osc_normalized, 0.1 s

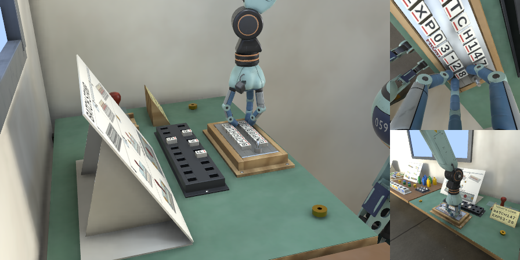R 418 -122 869, 1 0 -100, 42 -91 0, 23, tips 0 -13 146, 29 17 147, -10 6 147. Base. Camera 880 904 1307, -27 -88 -38, -95 32 -5

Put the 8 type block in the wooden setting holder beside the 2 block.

[0.000, 0.000, 0.000, 0.000, 0.000, 0.000, 0.61, 0.000, 0.008, 0.001, 0.010, 0.001, 0.002, 0.000, 0.000, 0.000, 0.000, 0.000, 0.000]
